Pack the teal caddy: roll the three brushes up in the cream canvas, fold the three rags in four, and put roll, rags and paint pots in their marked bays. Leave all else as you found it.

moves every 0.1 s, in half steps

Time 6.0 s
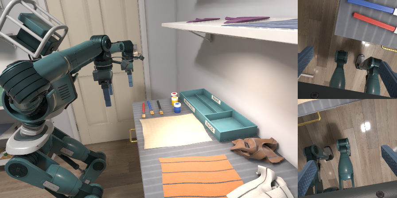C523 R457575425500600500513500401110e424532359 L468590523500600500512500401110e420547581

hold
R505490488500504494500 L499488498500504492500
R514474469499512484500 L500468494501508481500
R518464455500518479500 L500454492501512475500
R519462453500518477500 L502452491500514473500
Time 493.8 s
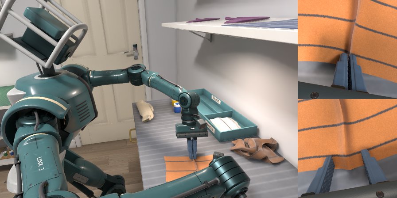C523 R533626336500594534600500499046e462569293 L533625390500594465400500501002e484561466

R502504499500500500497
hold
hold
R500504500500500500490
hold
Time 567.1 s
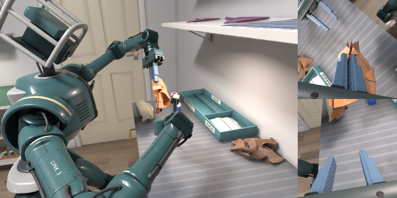C523 R510598405489553584599500513041e470578300 L504565444503581442445550567003e453541531

R492498509504508499500
R487496519506518498500
R485494521506524500500
R485492521506524500497
R485492521508522498500
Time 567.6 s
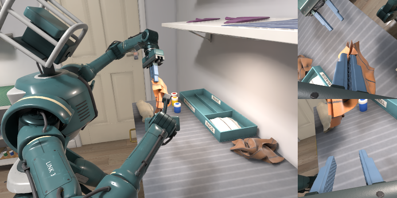C523 R507597410505549587600499495038e467577297 L504565444503581442445550567003e453541531

R485492521508522498500
R485494521506522500500
R485494521506522500500
R483494522506522500500
R483494522506522500500
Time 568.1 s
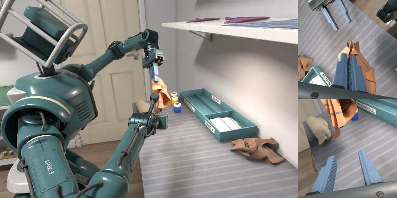C523 R502595416524543587596499474038e466575296 L504565444503581442445550567003e453541531

R483494522506522498500
R485494519506522498500
R487494519506522500500e517526516
R492494521508522500500
R499498523506514498500
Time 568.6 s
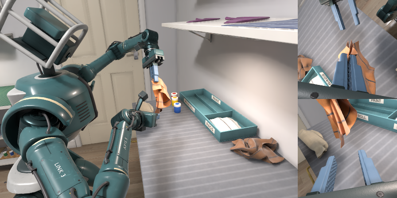C523 R499594422542538583589500455038e470582301 L504565444503581442445550567003e453542531

R503504524502506499500
R508508527
R510508528
R510510526
R508510527
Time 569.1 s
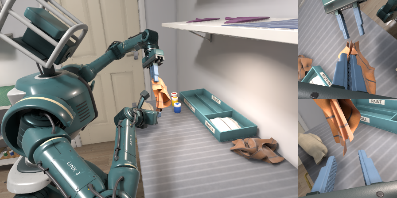C523 R501596429543537582589500454038e477587309 L504565444503581442445550567003e453542531

R507508525
R510506520
R510506518
R510506518
R510506518
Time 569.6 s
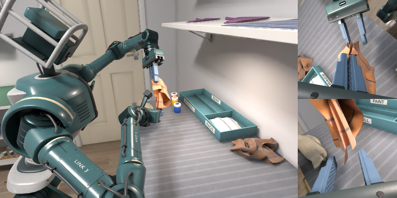C523 R504598435543537582589500454038e481590315 L504565444503581442445550567003e453542531

R509506516
R505504511
hold
hold
hold
R500498500500500500462
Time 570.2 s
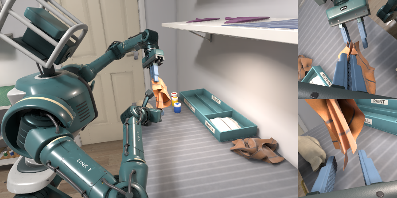C523 R505598437543538582589500454038e482591317 L504565444503581442445550567003e453542531

hold
R500500500
hold
hold
hold
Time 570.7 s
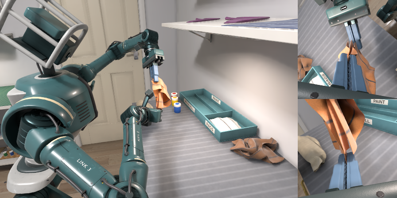C523 R505598437543537582589500454002e482591317 L504565444503581442445550567003e453542531

hold
hold
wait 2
R502484487491494497500 L501496502498494501500
R505466474483488492500 L499492502498486499500
R503460468481486491500 L499492502496482499500e481490512
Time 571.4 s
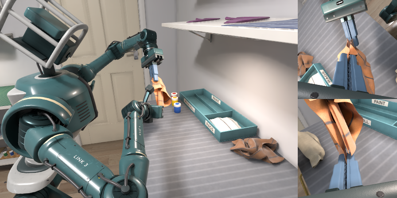C523 R505593433540543581591493459002e483584315 L503564444508580441441551562003e451542532

R503462468481486493500 L501492502496482499500
R505462469479486494500 L501492502496482499500
R507460469479486492500 L501492502496482499500
R505458474480488487500 L501488502495480497500
R504456480479492485500 L500484500494476495500
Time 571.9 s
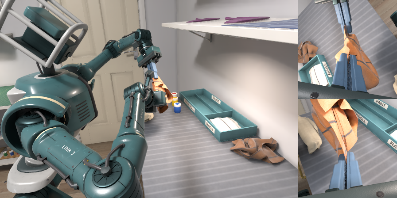C523 R507584425534554577594480472002e481568309 L504562445518578440432554549003e447540534

R506456484476492484500 L502482501496474495500
R506456484476492482500e502448508 L502484501496476495500
R505456482476492484500e502452508 L502484501494476495500e478486504
R505454482476492484500e503460510 L502482501494476495500
R506454484476492484500e503460512 L501482502496476495500
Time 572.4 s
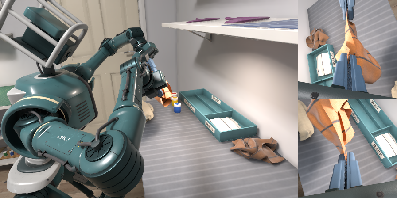C523 R508570420539565565590459487002e482555311 L504557445538574444425560528003e441536536

R506456484478494482500 L501484502496474495500
R505454488479494479500 L502482501495472491500
R504450493481496477500 L504480501495470489500
R503450497482498474500 L504480501497470490500
R503450497481498472500 L504480501497470490500
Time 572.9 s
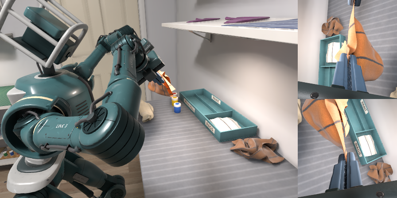C523 R510556418550567554580440501002e482545316 L505552445558568454426567505003e437531536

R505450494479496473500 L504480501497468490500
R503452495482496476500 L505484503497470490515e489466484
R501470498489498484500 L503490503498482494500
L500496500499494498500
hold
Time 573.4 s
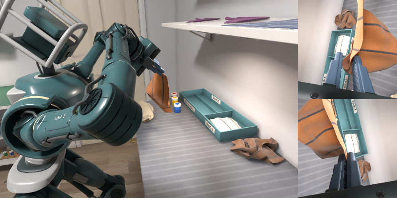C523 R510548417559565548570429510002e482537319 L506549446569563464430571491018e435525533

L500500500500500500518
hold
hold
hold
L499502502
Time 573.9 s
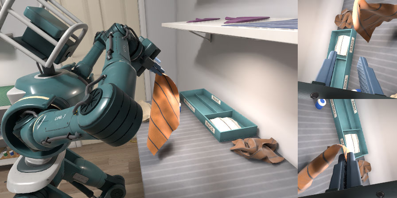C523 R510548417559565548570429510002e482538319 L506549446569563464430571491036e435525533

R499498504 L497504518497502505500
R498496509498502501500 L494508535494504508500
R499496511 L493508546492506509500
R499496511498502499500 L493508546493506511500
R498496509498502499500 L492508544493506511500
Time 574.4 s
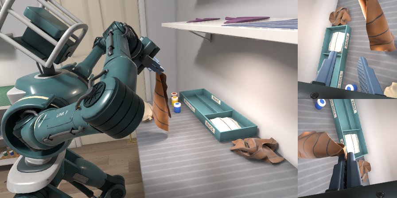C523 R510547419559566547570429510002e483536322 L504551456562566457424564490036e430534540

R498496509498502499500 L492510544491506511500
R499496511498504499500 L495526539488508516500
R500496513 L497540532483508522500
R499498511498502499500 L497546532480508523500
R497498511496502499500 L495546531480508523500
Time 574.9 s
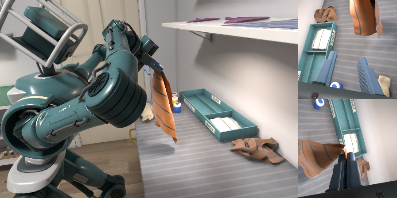C523 R510547422561566543570429509002e484533326 L503560466546568443413549487036e425545546

R497498511496504499500 L495546531482508524500
R499498511 L495546531482508524500
R499498511498504501500 L495546531480508525500
R499498511496504501500 L496546528480508525500
R499498511496502499500 L498548513482506522500e501514502
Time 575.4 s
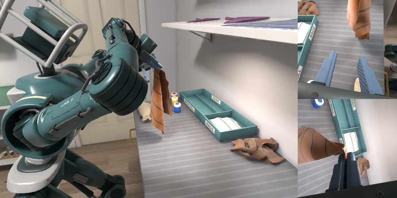C523 R509546425562568539570430509002e485530332 L502572474526564428404525488036e422554548

R500500508498502499500 L501554496483502520500e504512501
R498500507498504499500e495486512 L500556487483502520500e512512499
R498500507496504499500 L501558489483502522500
R498500509 L501556489483502520500
R500500506498502499500 L501552489485502519500
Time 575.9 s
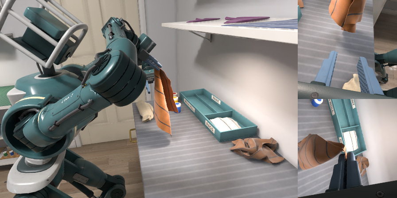C523 R509546427564568535570429509002e484527335 L502588471513555417401504487036e425558548

R501500504 L500532494491500511500
hold
L500500500500500500500
hold
hold
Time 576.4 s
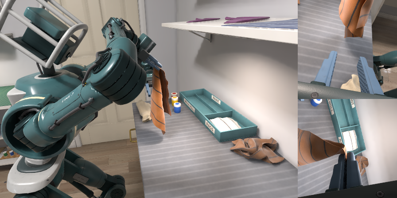C523 R509546428564568535570429509002e484526336 L502591470511553416401500487036e426559548

hold
hold
hold
hold
hold
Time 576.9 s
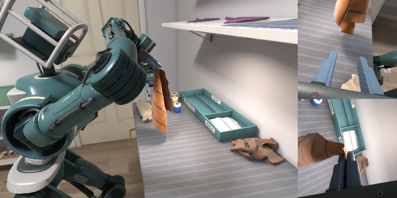C523 R509546428564568535570429509002e484526336 L502591470511553416401500487036e426559548

hold
hold
hold
hold
hold
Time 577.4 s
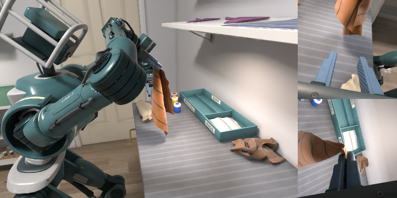C523 R509546428564568535570429509002e484526336 L502590470511553416401500487036e426559548

hold
hold
hold
hold
hold
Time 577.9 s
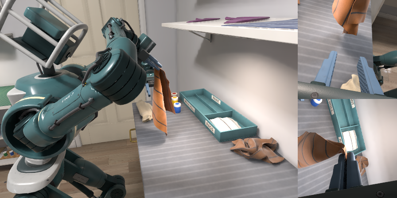C523 R509546428564568535570429509002e484526336 L502590470511553416401500487036e426559548

hold
hold
hold
hold
hold
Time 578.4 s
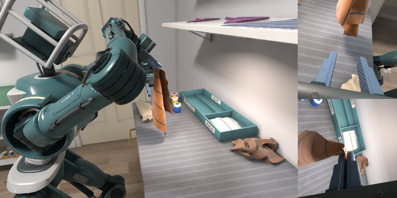C523 R509546428564568535570429509002e484526336 L502590470511553416401500487036e426559548

hold
hold
hold
hold
hold
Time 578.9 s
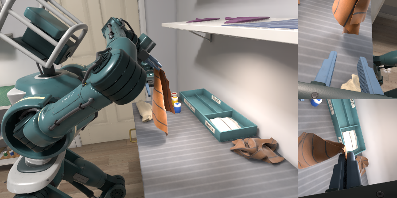C523 R509546428564568535570429509002e484526336 L502590470511553416401500487036e426559548

hold
hold
hold
hold
hold
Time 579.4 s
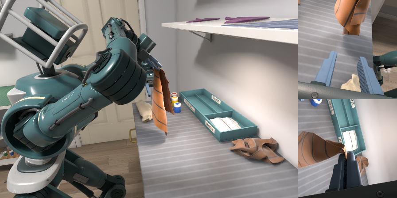C523 R509546428564568535570429509002e484526336 L502590470511553416401500487036e426559548

hold
hold
hold
hold
hold
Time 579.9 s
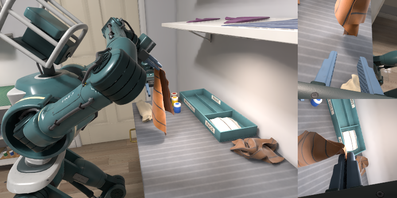C523 R509546428564568535570429509002e484526336 L502590470511553416401500487036e426559548

hold
hold
hold
hold
hold
hold
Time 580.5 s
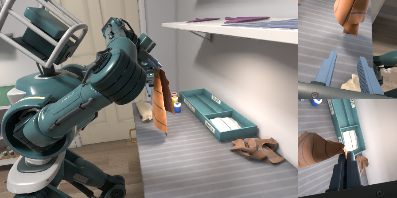C523 R509546428564568535570429509002e484526336 L502590470511553416401500487036e426559548

hold
hold
hold
hold
hold
L499500498498500501500
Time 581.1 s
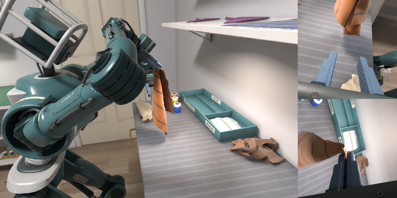C523 R509546428564568535570429509002e484526336 L502590470511553416401500487036e426559548

R501500498500492500500 L498498494496500499500
R505500496500482500500 L497498488494502500497
R507500496500478500500 L495498485494502500500
R508500498500478500500 L495500485494502500500
R506500498500478500500 L494498487493502498500
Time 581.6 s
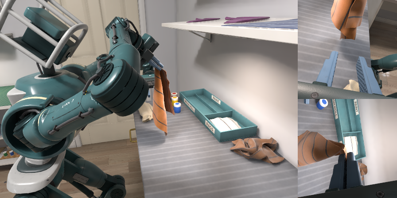C523 R510546427558568544568429520002e485531331 L501590467510549413401500488033e427560548

R505502496500478500500 L494498487493502498497
R507502496500478500500 L495498485492502500500
R505500496500478500500 L495498485492502500500
R505500496500478500500 L496498487493502498500
R505500496502478499500 L494498487493502498500
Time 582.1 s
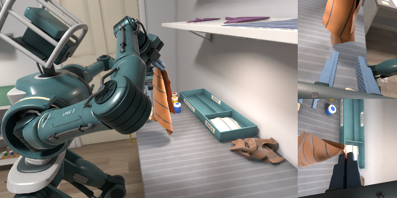C523 R512547426548569555563430534002e486538326 L500590463509542410400500490030e427562548

R507500496501480498500 L495500483494502500500
R506502498499482498500 L496500480494500502497
R506500498500482500500 L496498478496500499500
R506502498500484500500e500510492 L496498478496502499500
R506502498500484500500 L498498480496502499500e512510497
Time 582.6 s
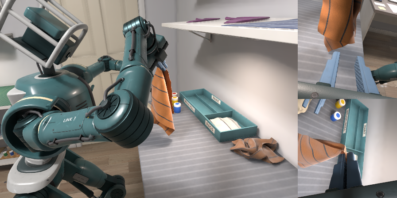C523 R513547425538568563555429544002e486542323 L498589458508538408400500492027e429563547

R506502498500482500500 L496498480496502499500e510512497
R506500498500482500500 L496500480496502499500e506514500
R505500496500482500500 L496498480496502499500e508512498
R505502496500484500500 L496498480496500501497e510508497
R505502496500484500500 L498498478496500501500e510508497
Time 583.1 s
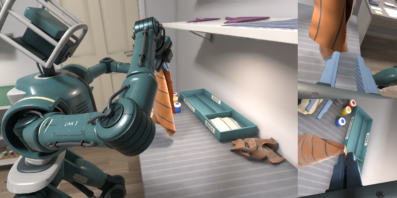C523 R515547425526568568547429553002e487546323 L497589452507534406400500493026e431566547

R505500496500482500500 L496498478496502499500e507512496
R504500499500482500500 L497498482496502499500e506512498
R502500499 L499500490
hold
hold
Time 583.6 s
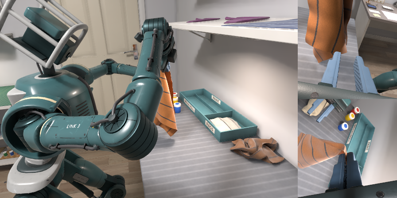C523 R516547424519568571541429557002e488549323 L497589449506531405400500494024e433568546

hold
hold
hold
hold
hold
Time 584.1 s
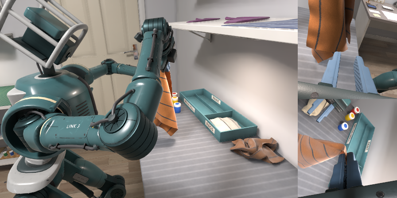C523 R516547424519568571542429557002e488549323 L497589449506531405400500494024e433568546

hold
hold
hold
hold
hold
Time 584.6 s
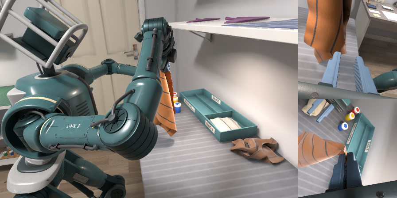C523 R516547424519568571542429557002e488548323 L497589449506531405400500494024e433568546

hold
hold
hold
hold
hold
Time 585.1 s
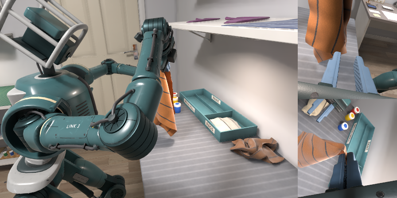C523 R516547424519568571542429557002e488548323 L497589449506531405400500494024e433568546

hold
hold
hold
hold
hold
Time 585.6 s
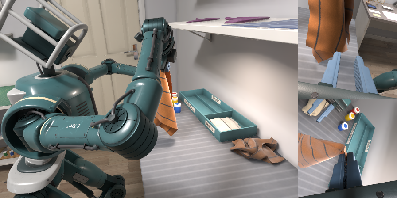C523 R516547424519568571542429557002e488549323 L497589449506531405400500494024e433568546

hold
hold
hold
hold
hold
hold
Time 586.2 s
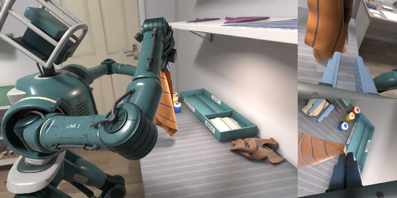C523 R516547424519568571542429557002e488549323 L497589449506531405400500494024e433568546

hold
hold
hold
hold
L499500498
L500502485
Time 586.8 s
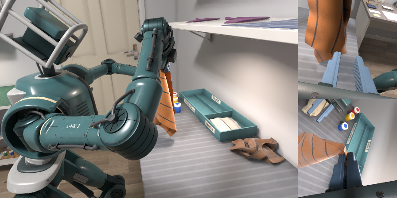C523 R516547424519568571542429557002e488548323 L497589448506531405400500494024e433568546

L501504475500500500497e515516494
L502504470e517522493
L502504470e517518493
L502502470e517512493
L500504471e518514490
